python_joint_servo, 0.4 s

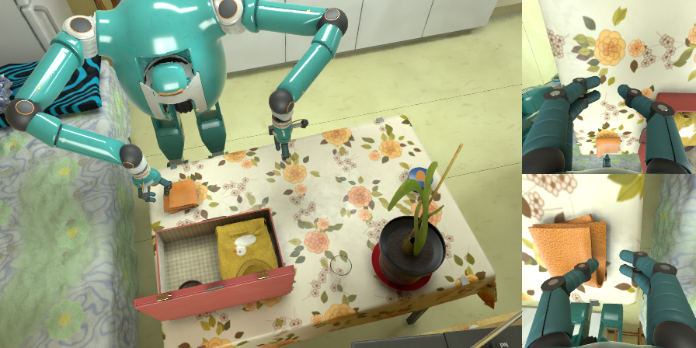R joints 89 50 -103 107 -97 53 -13, 401 -114 44, 1 12 -99, 0 -99 -12, 29, tips 0 -24 146, 12 23 147, -12 23 147. L joints 68 84 -69 118 87 -76 -130, 386 325 146, 1 0 -100, 100 0 1, 24, tips 0 21 146, 12 -20 147, -12 -20 147. Torso joints 485. Base. Camera 1206 162 1290, -55 6 -84, 18 98 -5
right.servo_j([1.550, 0.867, -1.789, 1.869, -1.694, 0.917, -0.232])
right.gripper.move(0.029)
right.move_thumb(0.000, -0.024, 0.146)
right.move_index(0.012, 0.023, 0.147)
right.move_middle(-0.012, 0.023, 0.147)
left.servo_j([1.181, 1.464, -1.199, 2.055, 1.526, -1.333, -2.267])
left.gripper.move(0.024)
left.move_thumb(0.000, 0.021, 0.146)
left.move_index(0.012, -0.020, 0.147)
left.move_middle(-0.012, -0.020, 0.147)
torso.move(0.485)
base.move(0.000, 0.000, 0.000)

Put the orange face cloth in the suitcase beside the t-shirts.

right.servo_j([1.620, 0.874, -1.782, 1.900, -1.654, 1.016, -0.210])
right.move_index(0.012, 0.022, 0.147)
right.move_middle(-0.012, 0.022, 0.147)
left.move_index(0.012, -0.019, 0.147)
